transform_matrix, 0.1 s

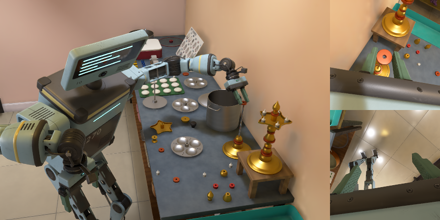R 373 -374 382, 0 0 -100, 0 -100 0, 110. L 563 565 321, 66 -37 -65, -50 -87 -1, 32. Base. Camera 988 -841 1169, -45 71 -54, 84 54 0
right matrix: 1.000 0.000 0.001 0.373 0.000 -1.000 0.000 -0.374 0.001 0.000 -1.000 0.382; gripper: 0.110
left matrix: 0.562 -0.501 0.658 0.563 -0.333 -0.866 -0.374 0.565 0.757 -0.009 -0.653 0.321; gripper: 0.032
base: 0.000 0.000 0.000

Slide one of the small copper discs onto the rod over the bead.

right matrix: 1.000 0.000 0.001 0.373 0.000 -1.000 0.001 -0.374 0.001 -0.001 -1.000 0.383
left matrix: 0.558 -0.501 0.662 0.568 -0.332 -0.866 -0.375 0.563 0.761 -0.011 -0.649 0.318; gripper: 0.000
